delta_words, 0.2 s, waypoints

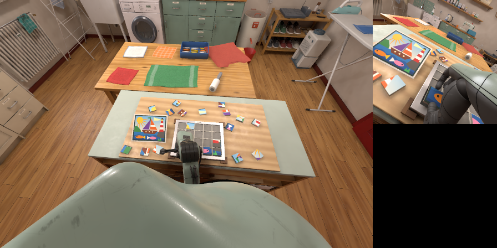R -38 710 335, -17 98 0, 9 1 100, 25, tips 23 26 129, 23 85 131, 8 54 76, -13 51 67. Base. Head 46 55. Camera 757, 0 82 57, 100 0 0

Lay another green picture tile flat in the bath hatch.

R left 1 down 5 cw 1 close 15t500510497i502489496m500499501r500499501 B500500500 E500500
